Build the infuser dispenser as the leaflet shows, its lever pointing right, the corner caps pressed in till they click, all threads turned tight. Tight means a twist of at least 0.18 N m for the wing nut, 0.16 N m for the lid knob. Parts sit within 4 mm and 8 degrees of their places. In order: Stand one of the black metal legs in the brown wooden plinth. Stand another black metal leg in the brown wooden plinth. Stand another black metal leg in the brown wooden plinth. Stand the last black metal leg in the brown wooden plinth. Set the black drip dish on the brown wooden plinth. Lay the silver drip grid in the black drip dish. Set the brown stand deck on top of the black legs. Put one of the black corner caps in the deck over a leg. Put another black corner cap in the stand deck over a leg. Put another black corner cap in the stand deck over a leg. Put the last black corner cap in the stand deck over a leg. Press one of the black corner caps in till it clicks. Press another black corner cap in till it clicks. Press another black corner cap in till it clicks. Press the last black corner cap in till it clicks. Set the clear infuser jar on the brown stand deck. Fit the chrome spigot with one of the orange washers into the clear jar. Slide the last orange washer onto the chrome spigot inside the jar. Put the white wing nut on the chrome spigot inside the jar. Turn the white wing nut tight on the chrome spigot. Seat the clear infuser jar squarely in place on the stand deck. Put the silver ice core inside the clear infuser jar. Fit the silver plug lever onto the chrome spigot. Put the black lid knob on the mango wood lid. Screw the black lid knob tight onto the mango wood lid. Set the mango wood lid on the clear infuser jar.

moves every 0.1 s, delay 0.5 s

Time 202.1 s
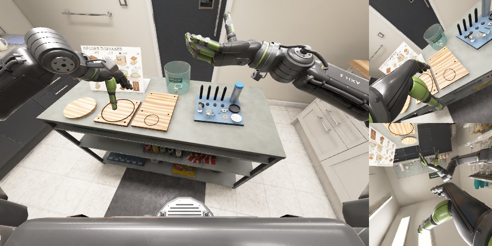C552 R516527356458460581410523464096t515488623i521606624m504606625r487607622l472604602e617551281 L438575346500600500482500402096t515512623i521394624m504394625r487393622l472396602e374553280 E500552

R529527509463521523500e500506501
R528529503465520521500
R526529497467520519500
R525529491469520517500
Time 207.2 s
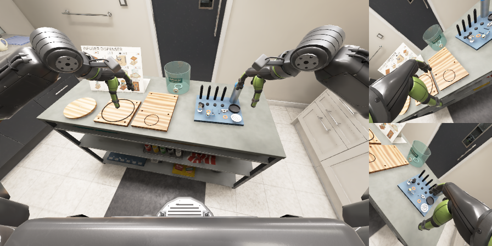C552 R552577349500600500475500597078t515500624i524590625m506595625r490540566l479539560e616554283 L442577351500600500478500403078t515500624i524410625m506406625r490460566l478461560e377555285 E500552

R459513529501482500500t500502500m500495500 L532513534501508500500t500498500m500505500
R459513530501482500500t500503500 L532514535501508500500t500497500
R460513531501482500500i500498500 L531514535501508500500i500502500e538501522
R460514531501482500500t501517497i499491499m500492498r500501498l500500498 L531514535501509500500t501482497i499509499m500509498r500499498l501500498
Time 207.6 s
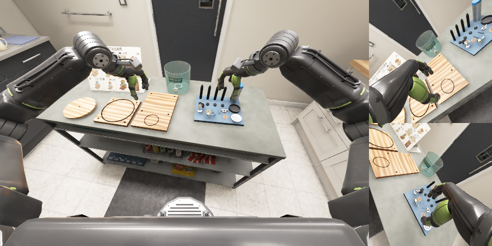C552 R535583363500600499450501587050t515514624i524577625m506580625r490540566l479540560e603558295 L456583366500600499465499406050t515486624i524423625m506421625r490460566l478461560e389558297 E500552

R463512527501483501500t500506499i500497499m500496499r500500499l500499500 L528511532501508499500t500494499i500503499m500503499r500500499l501500500
R470509521501487501500t500498500i500502500m500501500 L523509525501506499500t500502500i500498500m501499500
R481504513501492500500r500500501l500500501 L515504516502504500500r500500501l500500501
R492501504501496500500
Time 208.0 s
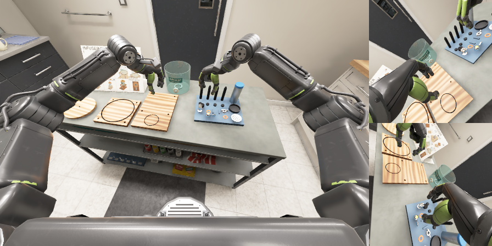C552 R520589374501600499432501573043t515517624i524575625m506575625r490540566l479540560e585560307 L468589379500600499455499411043t515483625i524425625m506425625r490460566l478461560e405560307 E500552

L501499499501500500500
L500499498
hold
hold
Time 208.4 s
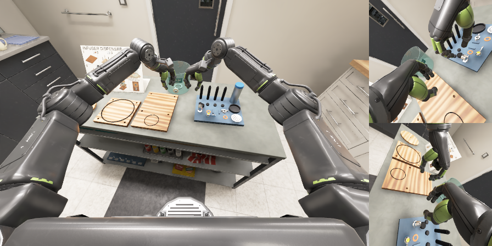C552 R505595385500600499417501556035t515523624i524572625m506572625r490540565l479539559e567560313 L479595391500600499446499416034t515477624i524428625m506428625r490460565l479461559e419560312 E500552

B503499498
B511495490
B522490480
B532485472
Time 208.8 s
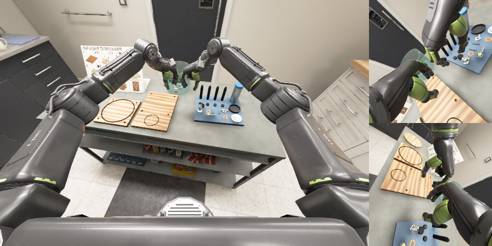C552 R505595386500600500416500554040t515519624i524574625m506574625r490540566l479539560e566560313 L480595392500600500446500416039t515480624i524426625m507426625r490460566l479461560e420560313 E500552

B539481466
B542480464
B540481465
B535484469
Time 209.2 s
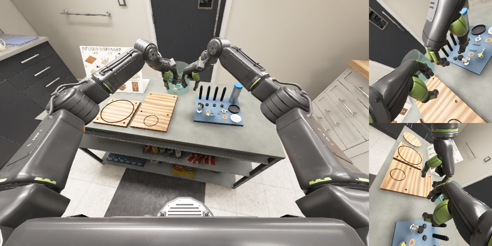C552 R505594387501600500416500554040t515519624i524574625m506574625r490540566l479539560e569560316 L480595393500600500446500416039t515481624i524426625m507426625r490460566l479461560e423561317 E500552

B525488477
B514493487
hold
hold
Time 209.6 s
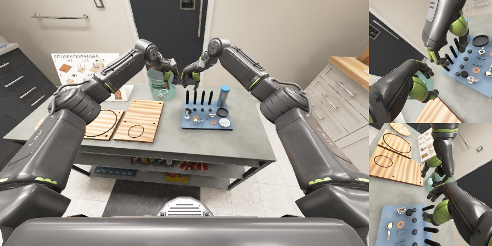C553 R505596387500600499416500555040t515519624i524574625m506574625r490540566l479539560e568560314 L480596393500600499446499416039t515480624i524426625m507426625r490460566l479461560e422560315 E500552

hold
hold
hold
hold
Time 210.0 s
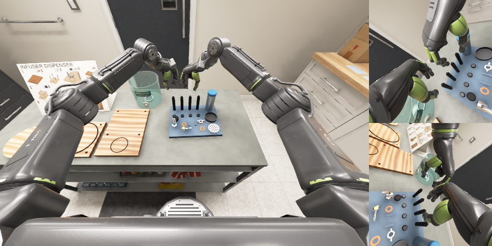C553 R504595385500600500416500554040t515519624i524574625m506574625r490540566l479539560e566560311 L479595391500600500446499416039t515480624i524426625m507426625r490460566l479461560e418560311 E500552

hold
hold
hold
hold
